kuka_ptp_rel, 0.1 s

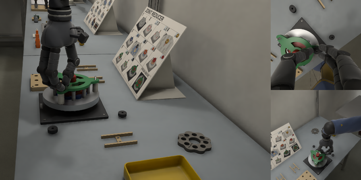R joints 14 132 -5 132 -67 37 -75, 433 -532 118, 0 0 -100, -89 -45 0, 15, tips 0 -19 176, 15 19 178, -15 19 178. Torso joints 410. Base. Camera 141 -1259 450, 56 72 -41, 81 -58 8

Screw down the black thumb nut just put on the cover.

PTP_REL {A1 0.09, A2 -0.44, A3 0.26, A4 -0.11, A5 -0.60, A6 -0.01, A7 9.94}
GRIP(0.3)
